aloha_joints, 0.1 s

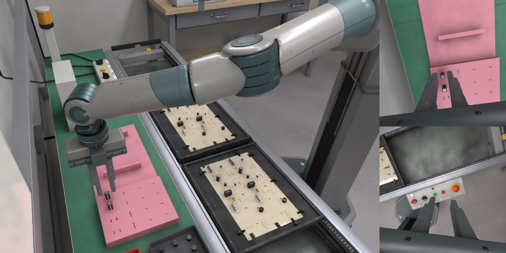R joints 93 52 -81 120 -82 99 -112, 516 -257 287, 0 0 -100, 2 -100 0, 36. L joints 80 43 -98 44 -84 75 -63, 731 537 59, 0 0 -100, -90 -44 0, 22. Torso joints 750. Base. Camera 491 1034 662, 4 -79 -62, -100 -6 1
[1.404, 0.754, -1.709, 0.773, -1.472, 1.302, -1.097, 0.17, 1.631, 0.901, -1.408, 2.088, -1.437, 1.731, -1.961, 0.28, 0.750, 0.000, 0.000, 0.000]

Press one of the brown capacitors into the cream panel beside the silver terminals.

[1.384, 0.739, -1.705, 0.739, -1.467, 1.289, -1.107, 0.17, 1.631, 0.901, -1.408, 2.088, -1.437, 1.731, -1.962, 0.28, 0.750, 0.000, 0.000, 0.000]
